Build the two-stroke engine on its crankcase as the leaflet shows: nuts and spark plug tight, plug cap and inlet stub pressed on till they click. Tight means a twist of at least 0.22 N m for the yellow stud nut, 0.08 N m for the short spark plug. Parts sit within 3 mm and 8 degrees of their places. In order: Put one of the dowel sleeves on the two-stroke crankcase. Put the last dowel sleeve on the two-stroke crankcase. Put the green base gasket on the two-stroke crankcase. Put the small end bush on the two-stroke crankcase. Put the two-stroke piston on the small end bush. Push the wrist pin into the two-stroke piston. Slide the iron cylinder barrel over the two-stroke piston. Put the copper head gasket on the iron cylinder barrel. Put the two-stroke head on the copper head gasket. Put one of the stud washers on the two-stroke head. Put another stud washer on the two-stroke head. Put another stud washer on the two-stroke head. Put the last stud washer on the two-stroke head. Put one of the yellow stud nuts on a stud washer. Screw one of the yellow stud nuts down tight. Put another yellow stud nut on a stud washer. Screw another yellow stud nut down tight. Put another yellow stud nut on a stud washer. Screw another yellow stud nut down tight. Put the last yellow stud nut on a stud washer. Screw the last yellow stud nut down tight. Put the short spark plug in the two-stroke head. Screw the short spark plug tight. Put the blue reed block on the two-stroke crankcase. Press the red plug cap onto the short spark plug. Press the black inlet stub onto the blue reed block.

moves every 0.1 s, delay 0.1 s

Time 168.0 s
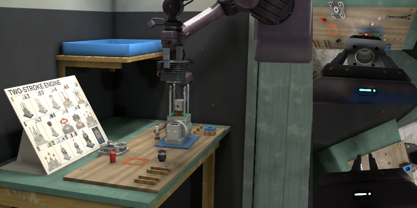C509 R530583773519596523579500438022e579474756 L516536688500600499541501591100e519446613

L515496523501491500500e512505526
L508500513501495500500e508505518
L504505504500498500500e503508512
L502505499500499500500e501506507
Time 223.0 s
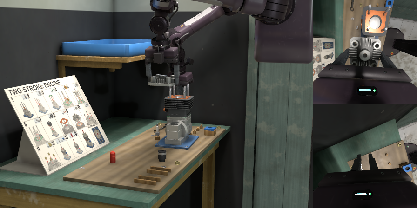C509 R530583773519595523579500438022e579474756 L506550675506598519595500469091e506467591

L526496536501499500500
L521498530
L515499522
L509504512501499500500
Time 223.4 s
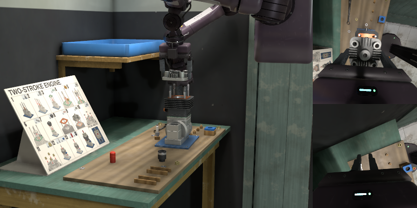C509 R530583773519596523579500438022e579474756 L519548693506598519595500470091e509467607

L505508504
L503508500
L501506499
L500503498
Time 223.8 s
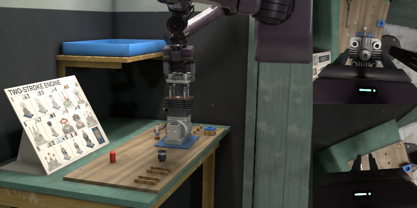C509 R530583773519595523579500438022e579474756 L522551697506598520596500471091e510469611

L501501498
hold
hold
hold
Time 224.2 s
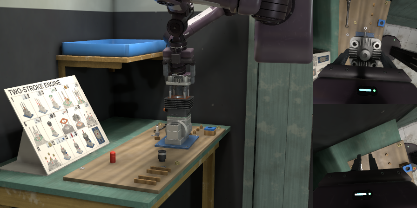C509 R530583773519595523579500438022e579474756 L522553697506598520596500471091e510470611

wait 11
L501501499500501500500
L500503499
L500504498
L501504498
L501502498
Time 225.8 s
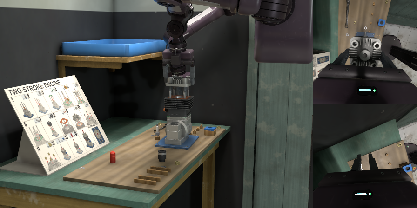C509 R530583773519595523579500438022e579474756 L522554697506598520595500470091e510471611

hold
hold
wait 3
L500498499
hold
